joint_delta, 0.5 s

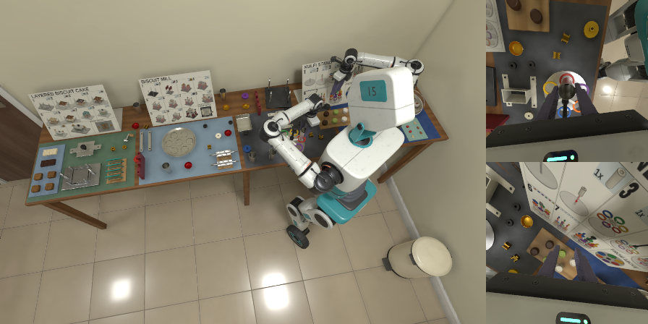R joints 126 69 -122 106 -78 89 32, 421 -380 963, 0 0 -100, 1 -100 0, 38. L joints 104 7 -96 102 -78 83 -14, 351 -38 936, 0 0 -100, -95 31 0, 41. Torso joints 333. Base. Camera -60 744 2175, 35 -28 -89, -65 -76 -2

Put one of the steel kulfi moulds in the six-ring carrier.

L460492448505448450511460 B500500500
